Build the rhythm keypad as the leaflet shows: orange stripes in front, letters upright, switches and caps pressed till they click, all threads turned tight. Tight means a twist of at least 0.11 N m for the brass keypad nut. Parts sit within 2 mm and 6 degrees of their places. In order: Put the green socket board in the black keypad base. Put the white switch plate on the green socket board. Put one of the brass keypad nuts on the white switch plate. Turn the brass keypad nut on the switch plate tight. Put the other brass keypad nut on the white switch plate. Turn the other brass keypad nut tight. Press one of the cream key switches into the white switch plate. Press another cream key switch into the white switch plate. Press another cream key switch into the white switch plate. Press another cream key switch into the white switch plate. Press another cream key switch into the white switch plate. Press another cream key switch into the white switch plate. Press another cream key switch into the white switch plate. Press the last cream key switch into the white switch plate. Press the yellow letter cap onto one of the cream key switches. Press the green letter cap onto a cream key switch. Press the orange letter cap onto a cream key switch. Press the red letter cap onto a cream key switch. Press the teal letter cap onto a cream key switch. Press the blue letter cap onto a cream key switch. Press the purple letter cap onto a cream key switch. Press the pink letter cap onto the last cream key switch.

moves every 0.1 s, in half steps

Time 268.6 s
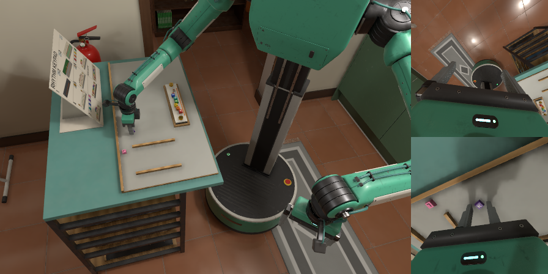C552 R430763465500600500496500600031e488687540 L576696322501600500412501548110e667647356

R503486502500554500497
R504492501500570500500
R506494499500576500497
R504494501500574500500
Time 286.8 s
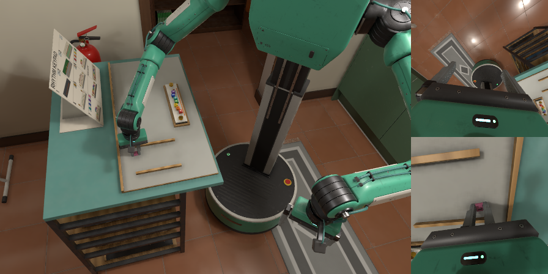C552 R438766434500600500405500467018e467678519 L576696322501600500412501548110e667647356

R502496501
R502484501
R503466502500502503500
R507444513502512501500
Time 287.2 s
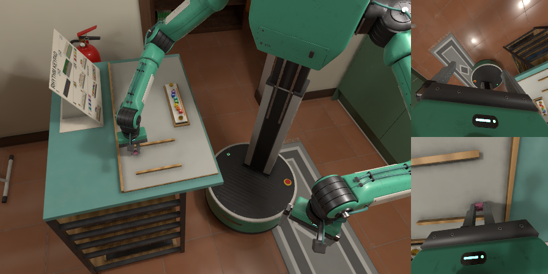C552 R438762434499600500405499468017e466677521 L576696322501600500412501548110e667647356

R512428527500524500500
R519448547498542499500
R526478565500558500500
R528496572500566500500
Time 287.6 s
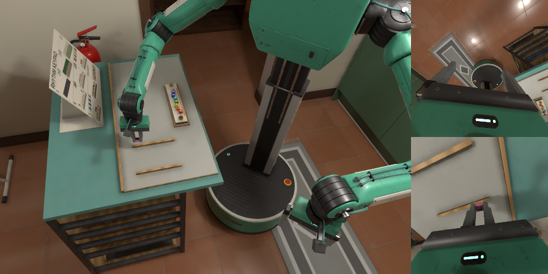C552 R442751443499600500400499498017e466673533 L576696322501600500412501548110e667647356

R528500572500566500500
R528502572500566500500
R528502572500568500500
R528502572500566500500
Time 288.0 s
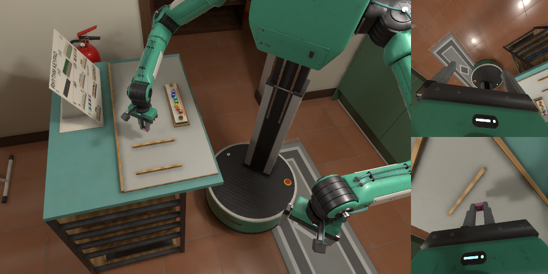C552 R447751459499600500412499548017e473671548 L576696322501600500412501548110e667647356

R530502573500566500500
R529500570500566500500
R529500570501566498500
R528502572501566498500
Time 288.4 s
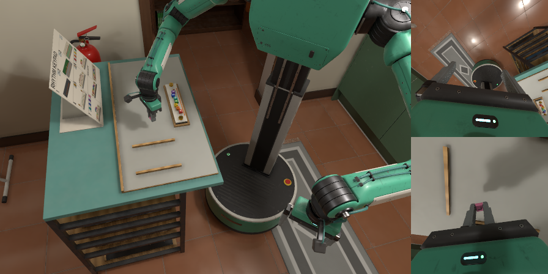C552 R453751475500600500448500585017e484671562 L576695322501600500412501548110e667647356

R529502570500566500500
R529502570500566500500
R528502572500566500500
R528502569502566501500
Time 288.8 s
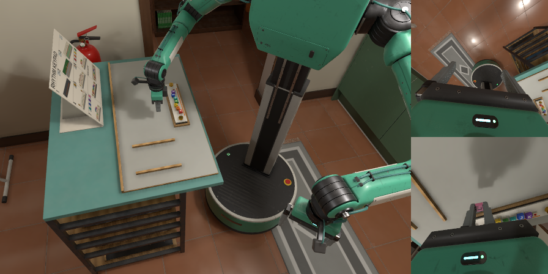C552 R458751489500600500490500600017e502671573 L576696322501600500412501548110e667647356

R528502569502566501500
R528500569500566500500
R529500570500566500500
R528502572502566501500
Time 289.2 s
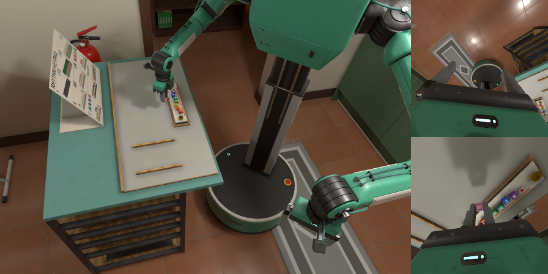C552 R464751504500600500541500591017e523672579 L576696322501600500412501548110e667647356

R528504569500566500500
R528502569500566500500
R528502569502564501500
R525506567502562501500
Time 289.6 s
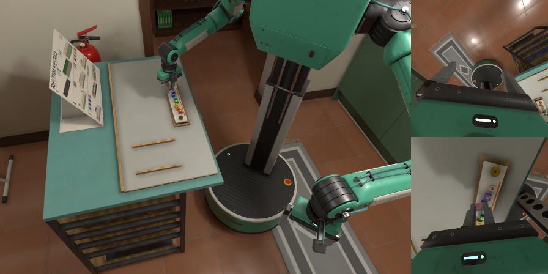C552 R470751522500600500584500554017e545673579 L576696322501600500412501548110e667647356

R522510560500556500500
R517518541500538500500
R511524521502518501500
R506516509502506501500
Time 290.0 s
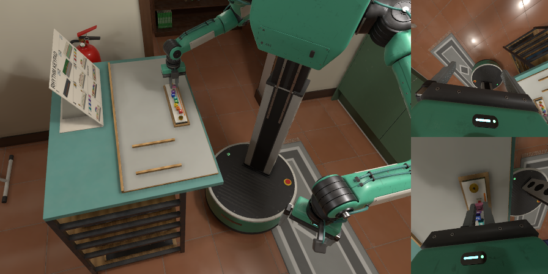C552 R474754531500600500597500526017e556674576 L576696322501600500412501548110e667647356

R503506502500502500500
hold
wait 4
R503502500
hold
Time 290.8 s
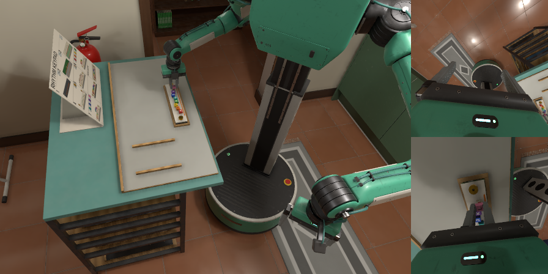C552 R474755531500600501597500525017e556674575 L576696322501600500412501548110e667647356

R504502501
hold
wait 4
R503506502501500496491
R500512503503500492500
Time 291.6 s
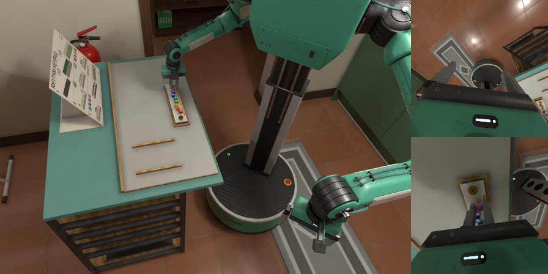C552 R474756532502600501597497525017e555675575 L576696322501600500412501548110e667647356

R502514501
R502512501
R504508501
R504508501
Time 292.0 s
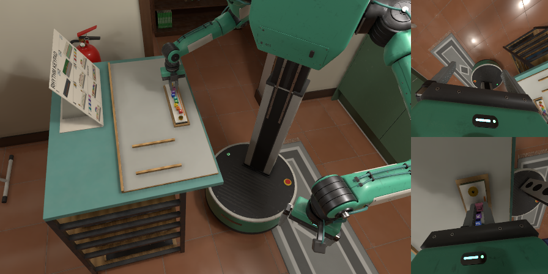C552 R474758532504600502597496525017e554676575 L576696322501600500412501548110e667647356

R503510500
R502510501
R502512501
R502514501
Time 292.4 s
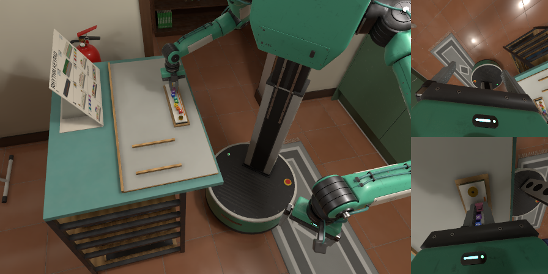C552 R474759532504600502597496525017e553676574 L576696322501600500412500548110e667647356

R502514501
hold
R502510501
R502504501
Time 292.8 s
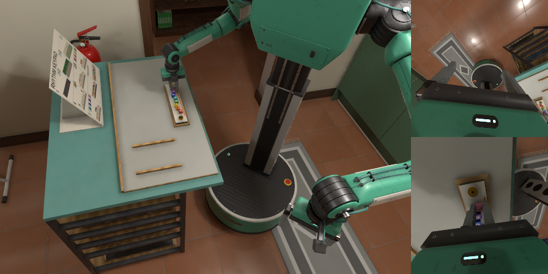C552 R474759532504600502597496525017e553676574 L576696322501600500412501548110e667647356

R503500502
R502498501
hold
hold
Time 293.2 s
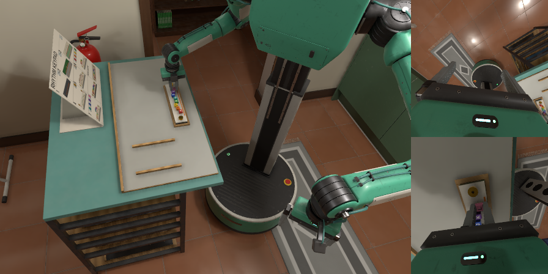C552 R474759532504600502597496525017e554676574 L576695322501600500412501548110e667647356

R502500501500500500510
R502502501500500500508e468510499
hold
R504500501
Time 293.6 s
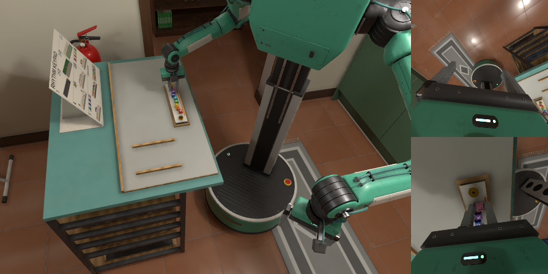C552 R473759532504600502597496525025e553676575 L576696322501600500412501548110e667647356

R504486501
R504470501500500500505
R504446501
R504424501499500502523
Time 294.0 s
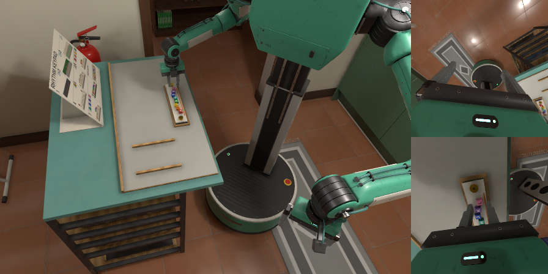C552 R473749532504600502597496525040e554674577 L576696322501600500412501548110e667647356

R504416501498500503500
R504416501496500505509e478486519
R504436501
R503460502499500502500
